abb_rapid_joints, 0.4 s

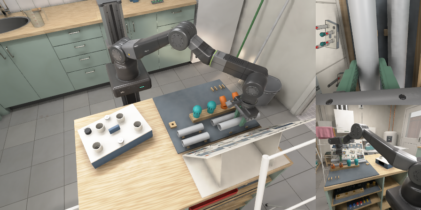R joints -38 71 25 0 84 -52, 690 403 64, 0 0 -100, -100 1 0, 33. Torso joints 467. Base. Camera 1084 -108 800, -64 19 -74, 33 94 -5
MoveAbsJ [-37.6,70.7,25.4,0.0,83.7,-51.9], vmax, fine, tool0;
g_MoveTo 32.7;
Set_torso [467.2];
Set_base [0.0,0.0,0.0];

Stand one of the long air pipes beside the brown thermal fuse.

MoveAbsJ [-36.2,63.9,32.0,-7.3,89.1,-54.5], vmax, fine, tool0;
g_MoveTo 18.7;
Set_base [-0.1,-0.1,0.0];
